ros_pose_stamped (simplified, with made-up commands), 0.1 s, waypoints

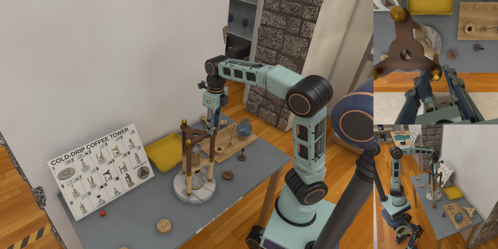R 432 -83 1135, -1 0 -100, -7 -100 0, 37. Base. Camera 62 721 1846, 42 -66 -62, -85 -53 -1
pose: {position: {x: 0.4325, y: -0.0835, z: 1.1353}, orientation: {x: 0.999, y: -0.033, z: -0.005, w: 0.002}}
gripper: {position: 0.0367}
base: {forward: 0.0000, left: 0.0000, turn_left: 0.000}

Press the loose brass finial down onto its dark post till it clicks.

pose: {position: {x: 0.4322, y: -0.0834, z: 1.1352}, orientation: {x: 0.999, y: -0.033, z: -0.005, w: 0.001}}
base: {forward: 0.0002, left: 0.0000, turn_left: 0.000}
